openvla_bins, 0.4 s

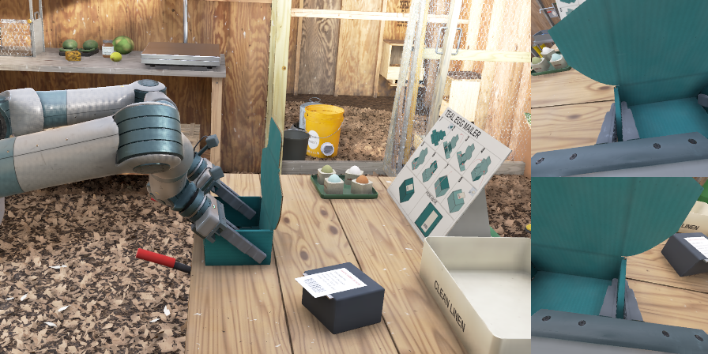R -15 172 1410, 73 60 31, 12 34 -93, 10. L -41 87 1591, 73 60 32, 13 34 -93, 9. Base. Camera 1510, 5 -94 -33

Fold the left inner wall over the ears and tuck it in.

128 131 130 130 131 119 15 129 140 133 130 132 116 15 128 128 128
